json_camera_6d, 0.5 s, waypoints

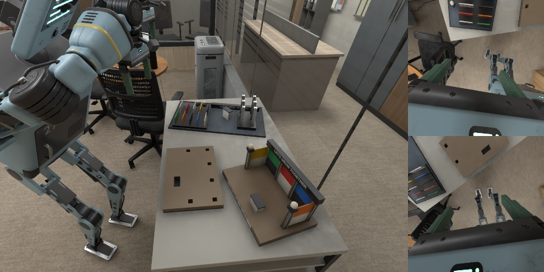R -216 -180 707, -1 77 64, -27 61 -74, 110. L -258 -442 961, 0 77 63, -27 61 -74, 110. Base. Camera 699, 1 -77 -63
{"right": {"position": [-0.216, -0.180, 0.707], "rotation": [0.962, 0.179, -0.207, -0.274, 0.610, -0.744], "gripper": 0.110}, "left": {"position": [-0.258, -0.442, 0.961], "rotation": [0.962, 0.176, -0.209, -0.273, 0.609, -0.745], "gripper": 0.110}, "base": [0.000, 0.000, 0.000]}

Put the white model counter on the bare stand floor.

{"right": {"position": [-0.216, -0.180, 0.707], "rotation": [0.962, 0.178, -0.208, -0.274, 0.611, -0.743], "gripper": 0.110}, "left": {"position": [-0.258, -0.442, 0.961], "rotation": [0.962, 0.175, -0.209, -0.273, 0.609, -0.745], "gripper": 0.110}, "base": [0.046, 0.004, 0.003]}
